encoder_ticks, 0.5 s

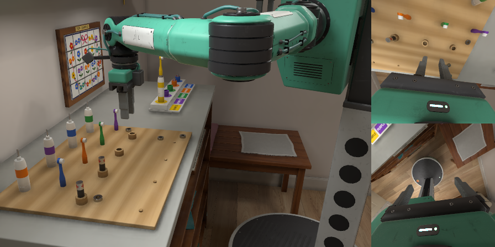R joints 117 46 -75 138 -52 98 -83, 302 -156 337, 0 0 -100, 0 -100 0, 110. L joints 89 95 -91 116 90 -88 42, 409 539 126, 0 -1 -100, 37 -93 1, 31. Torso joints 646. Base. Camera -154 1152 426, 49 -79 -38, -85 -53 2
3382,2566,1192,3613,1461,3157,1106,110,3063,3132,1015,3365,3068,1044,2531,31,646,0,0,2048

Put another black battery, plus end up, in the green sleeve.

3379,2567,1194,3613,1460,3159,1106,110,3097,3213,957,3224,3057,1065,2310,31,646,0,0,2048
